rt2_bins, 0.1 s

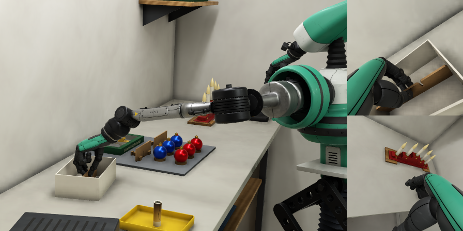R 470 -239 237, 0 0 -100, 100 0 0, 96, tips 15 -12 123, 21 106 124, 4 106 125, -13 107 122, -28 104 102. L 420 707 51, 6 8 -99, -74 -67 -10, 1, tips 16 -38 125, 25 -54 126, 7 -54 126, -10 -43 56, -22 -42 51. Base. Camera -926 1533 609, 74 -64 -23, -65 -76 4

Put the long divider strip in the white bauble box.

0 128 128 128 128 128 128 0 128 128 128 128 128 128 128 128 128 128 128 128 128 128 128 128 128 128 128 128 128 246 128 130 128 128 128 128 128 127 128 128 128 128 128 128 128 128 128 128
